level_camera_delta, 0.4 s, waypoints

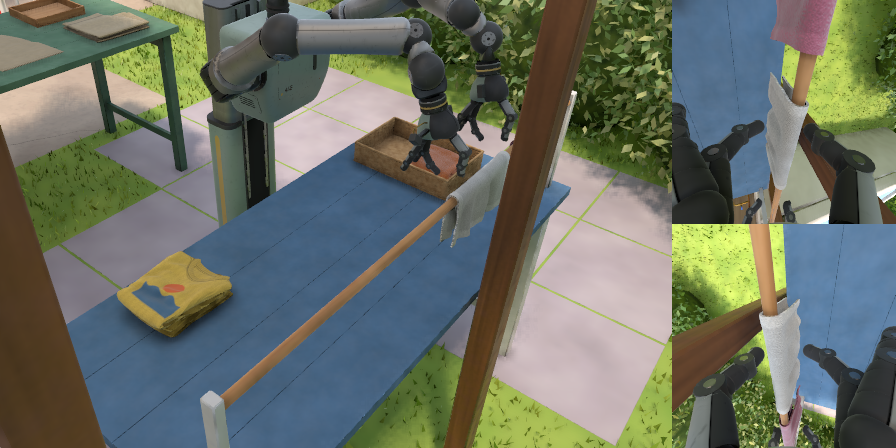R 277 769 1215, 31 94 -14, -75 33 58, 45, tips 0 -32 145, 23 103 129, 0 30 147, -23 101 131. L 413 774 1387, 17 94 -31, 77 -32 -55, 46, tips 0 33 145, 23 -102 129, 0 -31 147, -23 -102 129. Base. Camera 1908, 2 61 79, 100 -3 0

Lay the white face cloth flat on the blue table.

R509504485498500499501t500500500i500500500m500500500r500503497 L511504488499500498499t500500500i500501501m500500500r500500500 B500500500
